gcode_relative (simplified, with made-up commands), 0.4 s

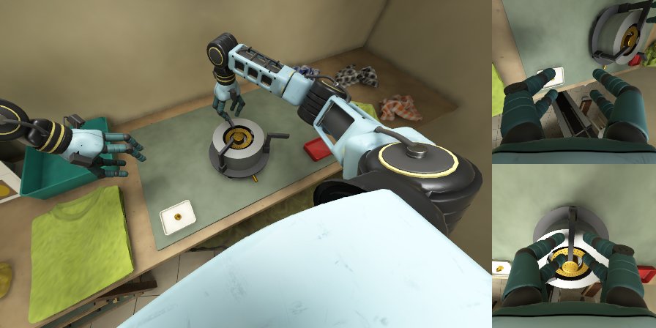R 573 -273 184, -1 0 -100, -5 -100 0, 24, tips 19 -20 131, 19 20 131, -19 20 131, -19 -20 130. L 488 76 266, -5 -47 -88, -10 -88 47, 52, tips 19 34 131, 19 -34 131, -19 -34 131, -19 34 131. Base. Head -34 59. Camera 112 -38 665, 42 -29 -86, -56 -83 0

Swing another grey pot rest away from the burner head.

T1 G91 G1 X1.1 Y0.7 Z-0.6 A0.0 B-0.1 C-0.9 S24.5
T2 G91 G1 X-0.4 Y-0.2 Z0.2 A0.0 B0.0 C0.0 S52.6
